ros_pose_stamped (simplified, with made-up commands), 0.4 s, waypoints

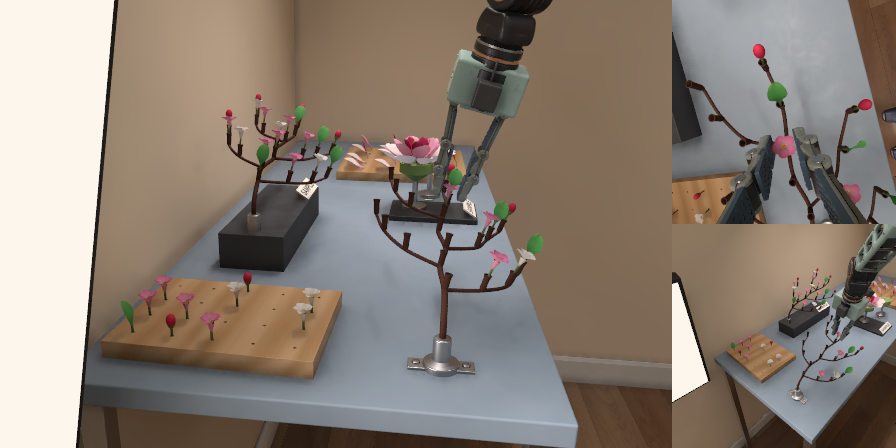R 436 -331 170, 23 -16 -96, -97 -1 -24, 25. Base. Camera 472 582 401, 14 -94 -31, -99 -15 1
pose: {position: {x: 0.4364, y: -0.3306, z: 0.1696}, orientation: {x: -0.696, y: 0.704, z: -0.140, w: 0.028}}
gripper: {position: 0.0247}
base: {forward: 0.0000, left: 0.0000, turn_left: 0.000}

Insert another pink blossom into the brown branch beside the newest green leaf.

pose: {position: {x: 0.4369, y: -0.3300, z: 0.1665}, orientation: {x: -0.696, y: 0.705, z: -0.136, w: 0.028}}
gripper: {position: 0.0348}
base: {forward: 0.0000, left: -0.0001, turn_left: 0.000}
